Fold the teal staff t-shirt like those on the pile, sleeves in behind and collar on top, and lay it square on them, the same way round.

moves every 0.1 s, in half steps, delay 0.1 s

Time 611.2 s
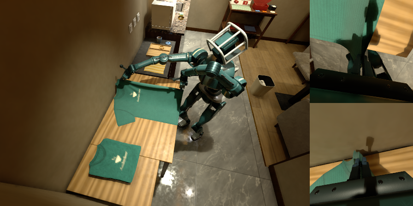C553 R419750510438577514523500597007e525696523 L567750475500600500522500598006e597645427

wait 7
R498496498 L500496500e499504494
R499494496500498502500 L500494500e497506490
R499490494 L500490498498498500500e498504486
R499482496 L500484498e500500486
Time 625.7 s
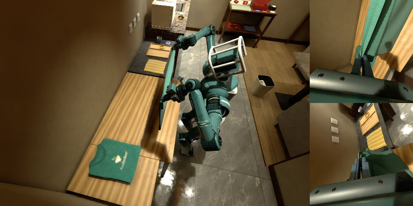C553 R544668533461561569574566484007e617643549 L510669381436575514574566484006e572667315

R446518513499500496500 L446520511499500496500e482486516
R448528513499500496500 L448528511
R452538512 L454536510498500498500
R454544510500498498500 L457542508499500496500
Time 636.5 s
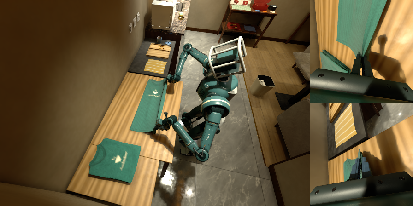C553 R543768533471568567582554481007e584688552 L509769382447584512582554482006e587738320

R523514495 L523512495
R521518495502500502500 L521518495500500502500
R521524495 L521524497
R521526495502500502500 L521524497502500502500
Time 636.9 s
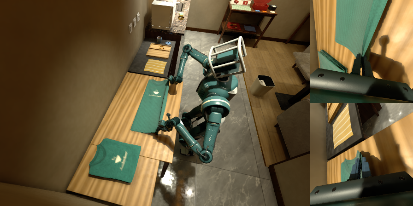C553 R548772532470567568581555482007e584691552 L513773381446583512581555481006e592737317

R521526495499500504500 L521524497501500504500
R521526495499500504500 L521526497
R521526495 L521526497500500502500
R517522494e489514488 L516522498
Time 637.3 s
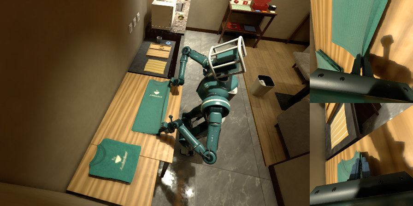C553 R552778531468566568580557482007e583696551 L518778380444582513580557482006e598737316

R513518496 L512518498
R508518497 L510518497
R510518497 L510516499
R511516495 L510516499
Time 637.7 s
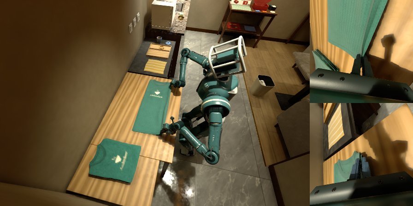C553 R555782530468566568580557482007e581699550 L521783380444582513580557482006e602737316

R510514497 L510516499
R506510499
L502504498
hold
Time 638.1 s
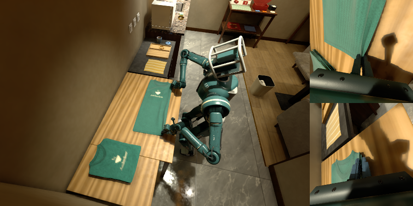C553 R557784529468566568580557482007e581700549 L523785379444582513580557482006e603737316

L500500500
hold
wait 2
R500498500500500500506 L500498500502500500506
R500498500500500502519 L500498500502500500519
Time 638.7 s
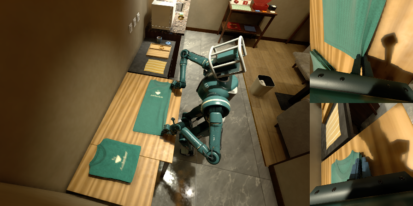C553 R557784529468566568580557482010e581700549 L523785380444582513580557482009e603737316

R500498500 L500496500
R500496500500500500517 L500496500500500500518
R500494500 L500496500
L500496500
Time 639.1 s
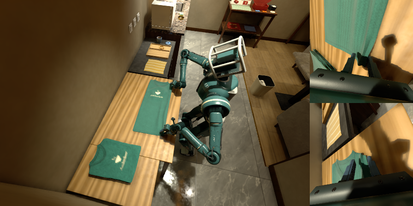C553 R557783529468566568580558482036e581700549 L523784379444582513580558482036e603736316

R500498500 L500496500
R500496498 L502496500
R505486491 L508486499
R511476481 L517472496
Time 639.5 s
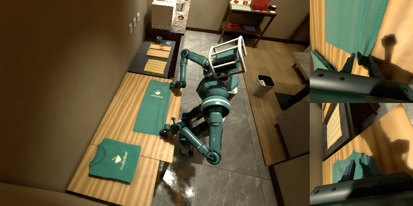C553 R557782528468566568580558482036e581699549 L523782379444582513580558482036e603735315

R514462470 L525456493
R515454466 L529448494
R511470477 L520466499
L506488501
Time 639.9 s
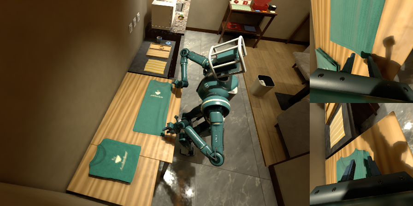C553 R560774522467566568580558482036e579697548 L528773378444582513580558482036e605729311

R500500500
hold
R500500500500502500503 L498500500
R497496490496504501500 L492496511502494498500e486526512
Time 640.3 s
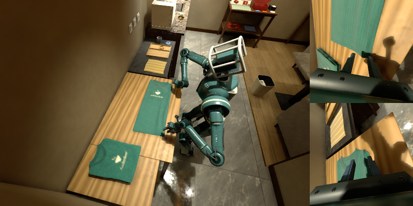C553 R560774522468566568580558482039e579697548 L528773378444582513580558482036e604729311

R493492479491508505500 L487492522504488497503e472546527
R490488472487512508500 L482488530507484495500e463554537
R490486470487514508504 L479486534507480495505e458554545
R488486466485514508500 L479486539507478495500e452558554
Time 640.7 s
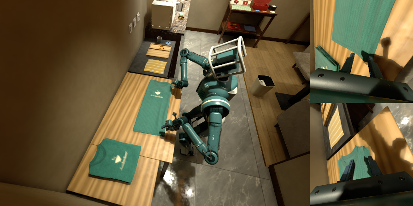C553 R558771517470570565575560470043e578698547 L524770385445583510583555494042e597740319

R487486462483516510500 L476486541509478495500e447556563
R487484460482516512500 L474484545511476493500e439548562
R486484458480518511505e487498488 L473484549511476491506e428528557
R484484453478520511500e482488481 L470486555511474491500e420512554
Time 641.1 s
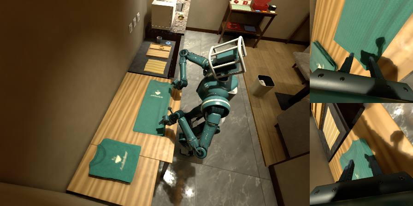C553 R555768508472576558565560453048e576698545 L519767395448585507585551513049e583750332

R482486451478520513504e479482477 L468486556511472491503e420502554
R482488451478520513500e483490479 L468486558513470492500e422496556
R483488449478520513503 L468488560513470492503e428492557
R483490447476522513500 L467492562513470492500e431488559
